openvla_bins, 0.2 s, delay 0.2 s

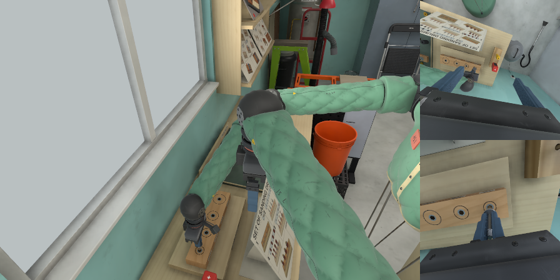R -46 397 1034, 7 80 59, -28 58 -76, 9. L 111 114 637, 7 81 59, -26 58 -77, 110. Base. Camera 1058, -6 -80 -59

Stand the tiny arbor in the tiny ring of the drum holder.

128 131 130 127 127 128 0 128 128 128 128 128 128 255 128 128 128
